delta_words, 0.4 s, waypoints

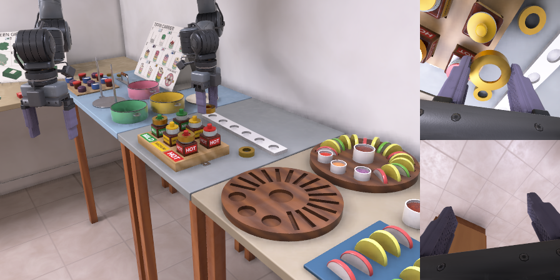R -393 377 889, 1 100 -5, 98 -2 -21, 94. L -21 439 1209, 1 100 0, 59 0 80, 49. Base. Camera 573, -1 42 91, 100 3 0

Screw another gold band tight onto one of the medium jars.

R left 1 tipaway 0 L left 47 up 6 near 16 ccw 48 close 10 B500500500
